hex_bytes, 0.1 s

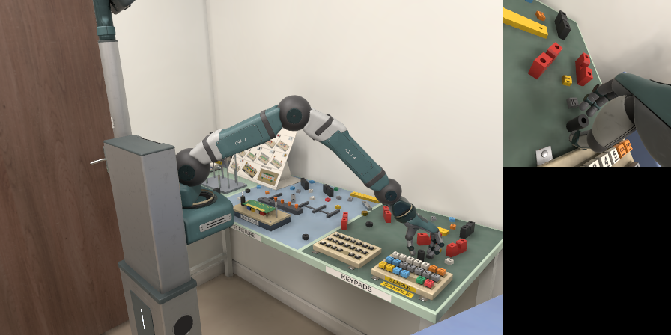R 485 623 1040, 0 100 0, 100 0 -8, 36, tips 15 22 124, 24 72 126, 6 73 126. Base. Camera 1518, -2 30 96, 100 6 0

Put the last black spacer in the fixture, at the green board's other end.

800800800800800800BB37FF8228068007D98008007D9800800800800
